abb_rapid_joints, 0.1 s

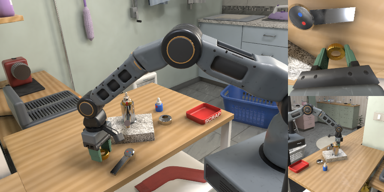R joints -48 58 70 0 52 10, 442 423 32, -1 0 -100, -61 79 0, 47. Torso joints 478. Camera -257 552 546, 83 -37 -42, -44 -90 -8
MoveAbsJ [-47.9,57.6,70.4,0.2,52.3,10.4], vmax, fine, tool0;
g_MoveTo 46.7;
Set_torso [477.5];

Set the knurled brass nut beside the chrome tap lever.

MoveAbsJ [-47.9,59.6,69.8,0.1,50.9,12.4], vmax, fine, tool0;
g_MoveTo 36.7;
